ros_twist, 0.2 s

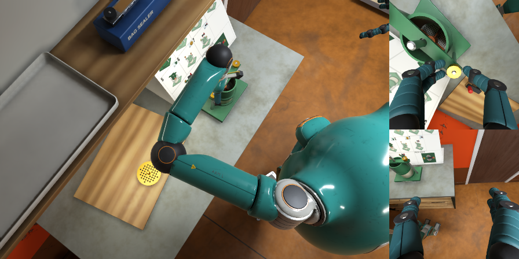R 320 -375 312, 66 25 -71, 35 -94 0, 126, tips 0 -75 146, 12 74 147, -12 74 147. L 461 143 156, 0 -1 -100, -87 49 0, 33, tips 0 26 146, 12 -24 147, -12 -24 147. Base. Camera 159 435 1048, 25 -17 -95, -58 -81 -1

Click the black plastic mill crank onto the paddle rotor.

right_twist: {linear: {x: 0.000, y: 0.000, z: 0.000}, angular: {x: 0.00, y: 0.00, z: 0.00}}
right_gripper: {position: 0.126}
right_thumb: {thumb_x: 0.000, thumb_y: 0.000, thumb_z: 0.000}
right_index: {index_x: 0.000, index_y: 0.000, index_z: 0.000}
right_middle: {middle_x: 0.000, middle_y: 0.000, middle_z: 0.000}
left_twist: {linear: {x: -0.001, y: 0.007, z: 0.094}, angular: {x: 0.00, y: 0.00, z: 0.00}}
left_gripper: {position: 0.038}
left_thumb: {thumb_x: 0.000, thumb_y: 0.020, thumb_z: 0.000}
left_index: {index_x: 0.000, index_y: -0.021, index_z: 0.000}
left_middle: {middle_x: 0.000, middle_y: -0.019, middle_z: 0.000}
cmd_vel: {linear: {x: 0.000, y: 0.000}, angular: {z: 0.00}}
